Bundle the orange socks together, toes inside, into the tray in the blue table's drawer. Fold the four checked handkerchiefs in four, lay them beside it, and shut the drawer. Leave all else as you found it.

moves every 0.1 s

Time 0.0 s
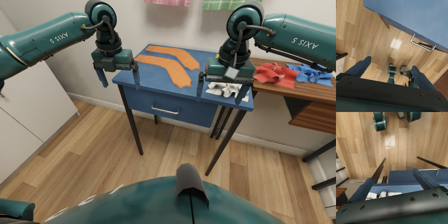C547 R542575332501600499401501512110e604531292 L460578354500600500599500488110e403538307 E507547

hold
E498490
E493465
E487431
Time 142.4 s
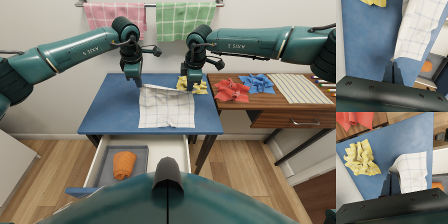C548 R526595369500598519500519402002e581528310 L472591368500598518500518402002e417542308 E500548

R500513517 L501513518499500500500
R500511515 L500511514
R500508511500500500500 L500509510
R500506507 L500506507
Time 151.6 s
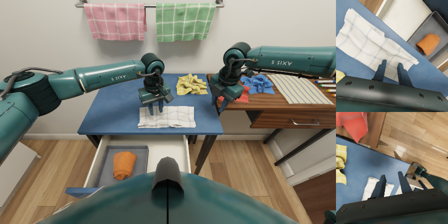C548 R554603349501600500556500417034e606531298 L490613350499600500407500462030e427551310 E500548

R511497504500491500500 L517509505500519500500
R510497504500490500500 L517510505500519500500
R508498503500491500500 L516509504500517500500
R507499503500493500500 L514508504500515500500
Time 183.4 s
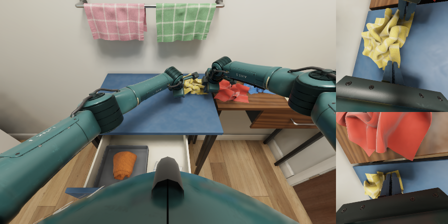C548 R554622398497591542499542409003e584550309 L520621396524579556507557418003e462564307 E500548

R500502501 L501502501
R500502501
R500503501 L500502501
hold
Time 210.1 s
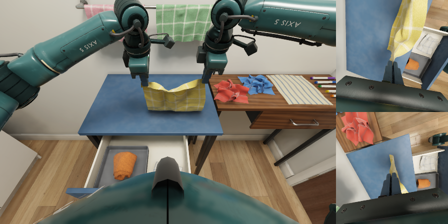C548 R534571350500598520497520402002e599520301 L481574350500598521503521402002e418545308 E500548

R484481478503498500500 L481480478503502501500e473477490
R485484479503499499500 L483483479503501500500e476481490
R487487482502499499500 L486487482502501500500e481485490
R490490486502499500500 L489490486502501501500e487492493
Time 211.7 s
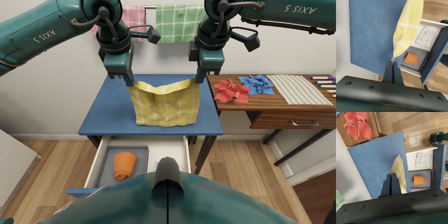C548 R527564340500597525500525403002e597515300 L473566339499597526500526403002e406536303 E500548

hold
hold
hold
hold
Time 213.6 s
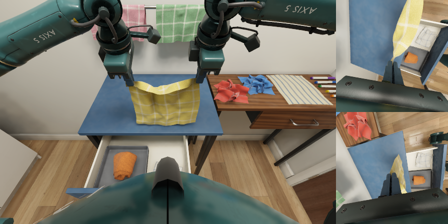C548 R527564340500597525499525403002e597515300 L473566339499597526500526403002e406536303 E500548

R504502495501499501500 L496505497
R504504496 L496508498e492499495
R504506501 L498511502500501500500e494496496
R502510511499500500500 L498513511499501500500
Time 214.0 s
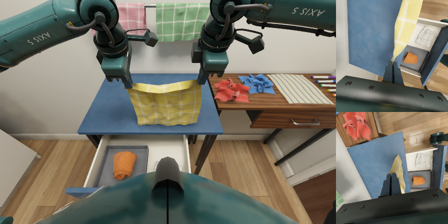C548 R528564339499597526500526403002e599515299 L472568339500597526500526403002e403534301 E500548

R500514520 L499513520498500500500
R499518523498500499500 L500516523
R500517522 L501517522499500500500
R500516520499500500500 L501517520499500500500
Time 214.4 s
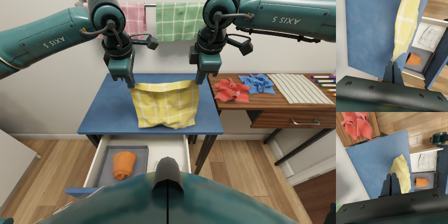C548 R528570347500597524500524403002e596519302 L472574347500597524500524403002e406536303 E500548

R500517519499500501500 L500517519499500500500
R500518519499500500500 L500517519499500500500
R500518519499500500500 L500518519499500500500
R499517519499500500500 L500518519499500499500
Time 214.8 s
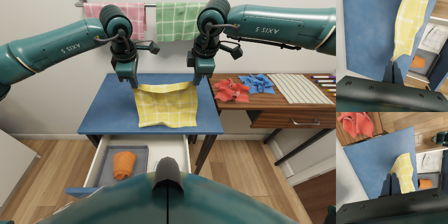C548 R528577355500598522500522402002e593523305 L472582355500598522500522402002e409540305 E500548

R500517519499500500500 L500517519499500499500
R500516520 L501516519499500500500
R500516520499500500500 L500516520
R500516520 L501516520499500500500
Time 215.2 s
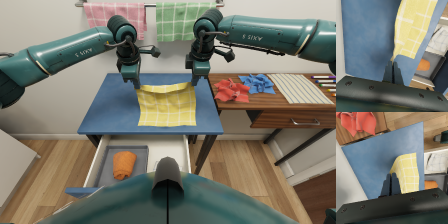C548 R528584364500598520500520402002e588527307 L472589364500598520500520402002e413543306 E500548

R500516520499500500500 L500515520
R500515521 L500515521499500500500
R500515521499500500500 L500514521499500500500
R499513519 L500513518
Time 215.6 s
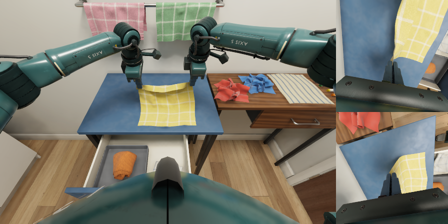C548 R528591372500598518500518402002e582531310 L472595372500598518500518402002e419545309 E500548

R499511516499500500500 L501511516
R500507512 L500508511500500500500
R500505508 L500505507
L500502504
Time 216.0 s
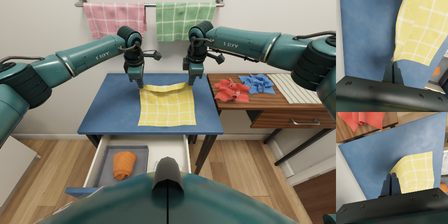C548 R528595377500599517500517401002e577534311 L472599377500598518500518402002e424546310 E500548

L500501502500500500500
hold
hold
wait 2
L500499499
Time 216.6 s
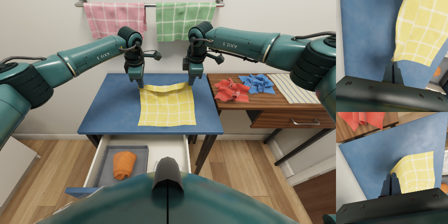C548 R528595378500598517500517402002e577534311 L472599378500598518500518402002e424546310 E500548

hold
L500499500
hold
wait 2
R500500497499500500500 L500500497499500500500
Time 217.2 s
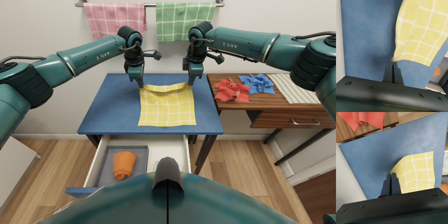C548 R528595378500598518500518402002e577534311 L472599378500598518500518402002e424546310 E500548

R501500494498500500500 L500500494498500500500
R501500489497500500500 L499500490497500500500
R501500485495500500500 L499500487495500500500
R501500481494500500500 L500501483493500500500
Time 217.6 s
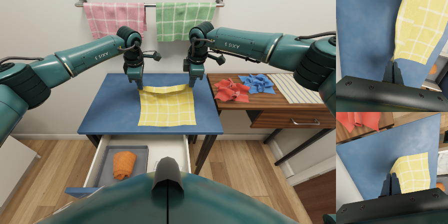C548 R529595373500599513500513401002e579534311 L471598374500599513500513401002e423546310 E500548

R501501478493500500500 L501501481493500500500
R501504478492500500500 L500503480492500501500
R501506478491500500500 L500505480491500501500
R501510478490500500500 L500508480491500500500
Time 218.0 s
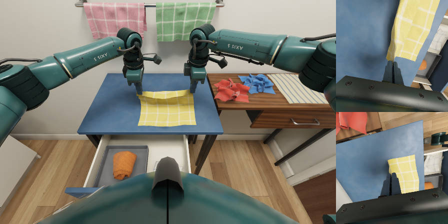C548 R529596364500600502500502400002e582534310 L472600366500600502500502400002e422547309 E500548

R501512479490500500500 L500510480491500500500
R501514480491500500500 L499511482491500500500
R501515482493500500500 L500512484492500500500
R501517484494500500500 L500513486493500500500
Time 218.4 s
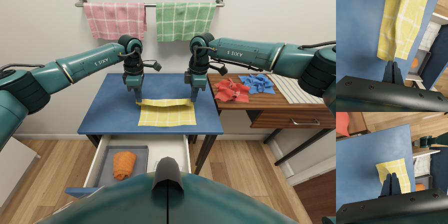C548 R529601356500599490500490401002e583538310 L472604358500599490500490401002e421550309 E500548

R501517485494500500500 L500513486494500500500
R501518486494500500500 L500515488495500500500
R501519487495500500500 L500515488495500500500
R500519489496500500500 L500515490496500500500
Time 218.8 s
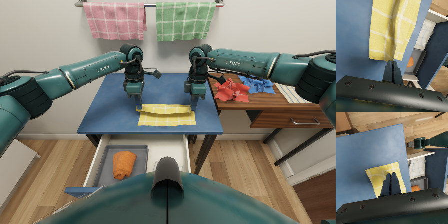C548 R530609350500598482500482402002e584542310 L472610353500598482500482402002e421553308 E500548

R500516492 L500513493
R500512495498500500500 L500510496499500500500
R501508497 L500507497499500500500
R500505499
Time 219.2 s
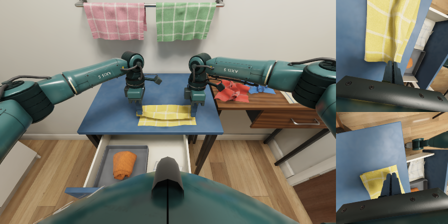C548 R530614347500598479500479402002e584545309 L472615350500598479500479402002e421555307 E500548

hold
R500500500
hold
hold
R500501499502500500500 L500501499501500500500
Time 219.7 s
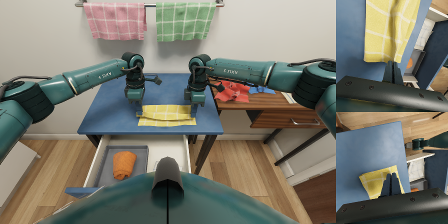C548 R530615347500598479500479402002e584545309 L472615350500598479500479402002e421556307 E500548

R500503497504500500500e505496499 L500504498503500500500
R501507494506500500500 L500508497506500499500
R501509494509500500500 L500510497509500499500
R501510494510500500500 L500512497510500500500
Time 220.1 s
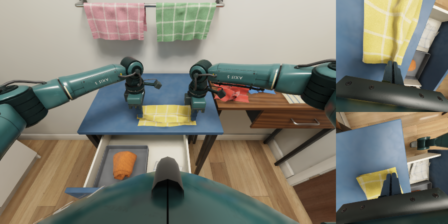C548 R530618345500599490500490401002e588544308 L472618349500599489500489401002e417557305 E500548

R501509496510500500500 L500512498510500500500
R501508497508500500500 L500510499508500500500
R500506498505500500500 L500506500506500500500
R500503499503500500500 L500504499
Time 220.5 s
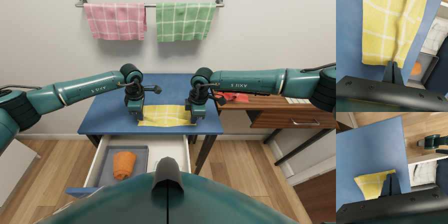C548 R530621344500600500500500400002e591544307 L472621349501600500500500400002e413558304 E500548

R500501500
hold
L500504500
R500500500500500500528 L500504499500500500532
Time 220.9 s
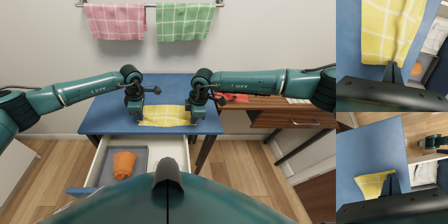C548 R530621344500600500500500400002e592544306 L472622348500600500500500400003e412559303 E500548

R500500499 L500503498
R500500497 L500501496
R500500495 L500501494
R501500494499500500500 L500502493
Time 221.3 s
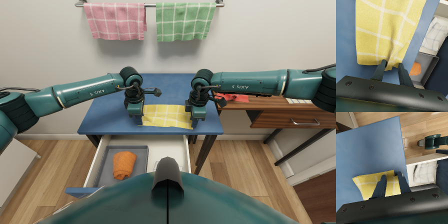C548 R530621343500600500500500400030e592544306 L472622346500600500500500400034e412559302 E500548

R501500494 L500502493499500501500
R500500496 L500501494
R500500498
hold
L500501500
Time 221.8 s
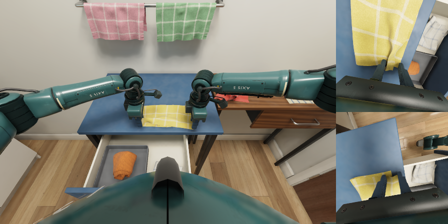C548 R531621341500600500500500400030e593544306 L472623345500600499500499400034e411559302 E500548

hold
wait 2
R500498499 L500497499
R500495498 L499493498501499500500
R500491498 L499488498
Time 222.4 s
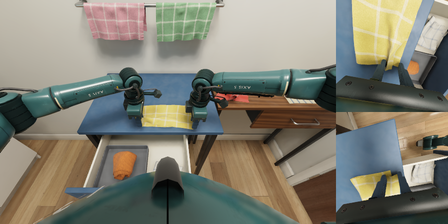C548 R531620341500600500500500400030e593544306 L472621344500600500501500400034e411559302 E500548

R501488498 L498485498
R504486499 L497484499500501499500
R507485499 L497484500
R510485501 L497486500500502500500
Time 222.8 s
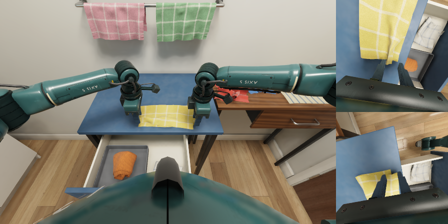C548 R533614340500600500500500400030e595541305 L471614344501600501500501400034e408556302 E500548

R512487501 L497488500
R512491502 L497492500500502500500
R509493501 L498495501
L499498501500501500500
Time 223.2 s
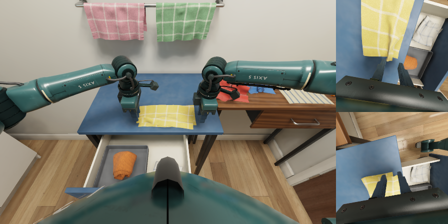C548 R537610341500600500500500400030e599539303 L469611344500600501497501400034e407555302 E500548

hold
L500500500
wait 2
R498501499 L499500499
R496501497 L499501497
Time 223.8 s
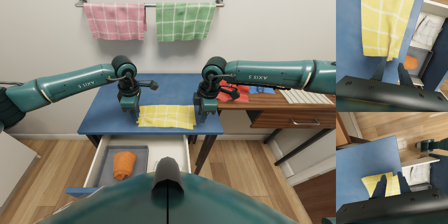C548 R536610340500600500500500400030e599539303 L469611344500600501497501400034e407555301 E500548

R493503494 L498502496499499500500
R491504491 L497504495
R490507490 L496506493500498501500
R489508490501500500500 L496507493
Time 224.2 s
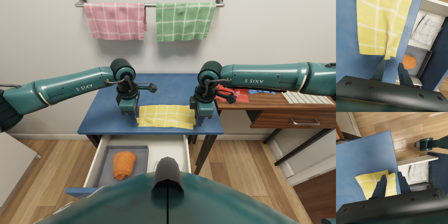C548 R533612337500600500500500400030e598540303 L468613341500600500499500400034e406555301 E500548

R489510490 L496509494500499500500
R490511490 L497510495
R492512493 L498511495
R494512494 L498512497500499500500
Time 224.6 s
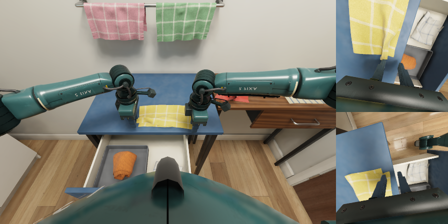C548 R529617333500600501500501400030e595542305 L467617339500600500499500400034e404557299 E500548

R496513496e496503502 L498513498
R497512497 L498511499e499501499
R497509498500500501500 L499509499
R498506499 L499506500
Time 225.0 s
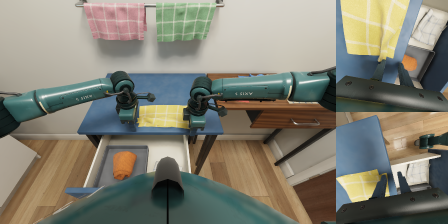C548 R527621332500600500500500400030e594544305 L466622339500600500500500400034e404558298 E500548

R500504500
R500501500
hold
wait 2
L500501500
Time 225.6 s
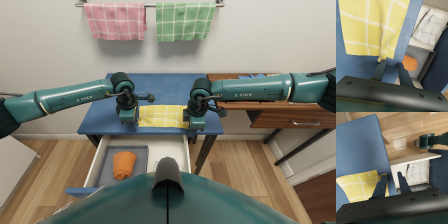C548 R527622332499600500500500400030e594544305 L466622339500600500500500400034e404559298 E500548

R500501500
R500502500 L500502500
R500502500 L500502500
R500502500 L500502500
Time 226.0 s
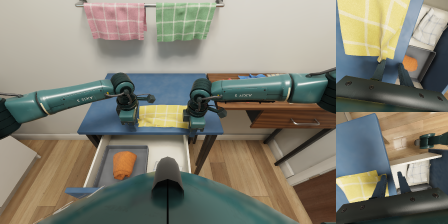C548 R527622332499600501500501400030e594544305 L466623339500600500500500400034e404559298 E500548

R500502500 L500502500
R500502500 L500502500
L500502500
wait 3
L500502499
R501502501
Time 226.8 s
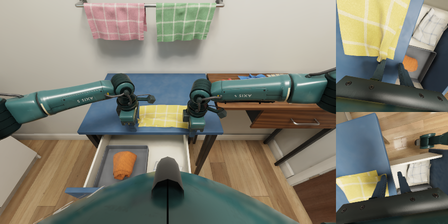C548 R527623332500600501500501400030e594545305 L466623339500600500500500400035e404559298 E500548

R502502501 L501502498
R503502501 L501502496
R504501501 L501502495
R504501501 L501502494
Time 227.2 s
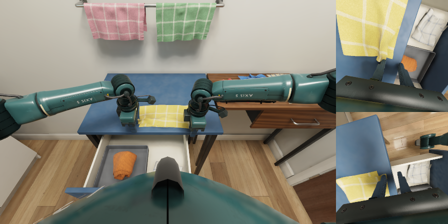C548 R528623333499600501500501400030e594545305 L467623337500600501500501400035e404559298 E500548

R505502502 L501502493
R505502502 L501502493
R505501501 L501502494
R504502501 L502502494
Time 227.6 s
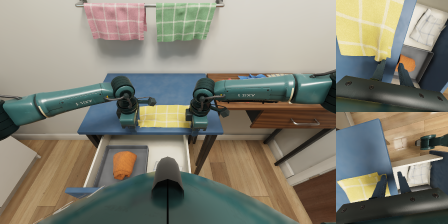C548 R530623333499600501500501400030e596544304 L467623335500600501500501400035e403559297 E500548

R503502501 L501502495
R503501501 L501502496
hold
hold
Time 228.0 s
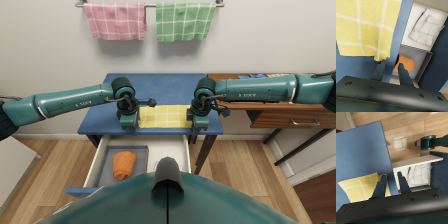C548 R531623334499600501500501400030e596544304 L468623334500600501500501400035e403560297 E500548

hold
R500499500 L500499499
R500496500 L500496499
R500491500 L500491500
R501487500 L500487500
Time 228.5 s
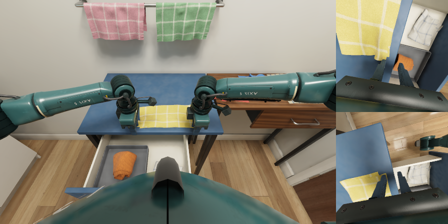C548 R531620333500600501500501400030e597544304 L468621334500600500500500400034e403559297 E500548

R503485501 L500485501500501500500
R506484503 L500486502499502500500
R511485505 L501486503499503500500
R514486506500500499500 L501487504500504500500
